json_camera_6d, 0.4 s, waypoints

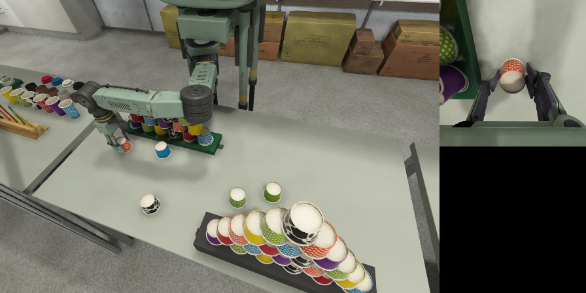R -409 -18 884, 6 62 78, -33 75 -57, 51. Base. Camera 1517, -7 -62 -78
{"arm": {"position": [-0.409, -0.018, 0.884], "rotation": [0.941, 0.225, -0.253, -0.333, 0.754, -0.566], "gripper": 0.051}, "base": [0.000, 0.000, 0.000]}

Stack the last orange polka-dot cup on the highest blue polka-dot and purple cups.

{"arm": {"position": [-0.396, -0.044, 0.849], "rotation": [0.941, 0.225, -0.253, -0.333, 0.754, -0.566], "gripper": 0.050}, "base": [0.000, 0.000, 0.000]}
